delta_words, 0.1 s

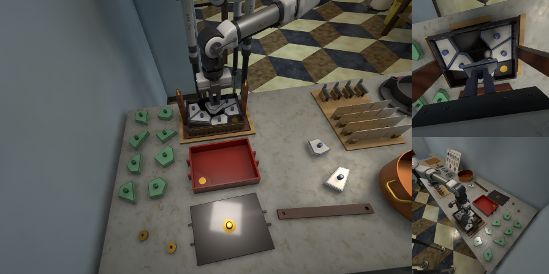R -11 502 499, 0 100 -1, 99 0 14, 14. Base. Camera 623, -8 83 56, 100 9 0

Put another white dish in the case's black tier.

R left 24 down 2 away 39 cw 1 close 14
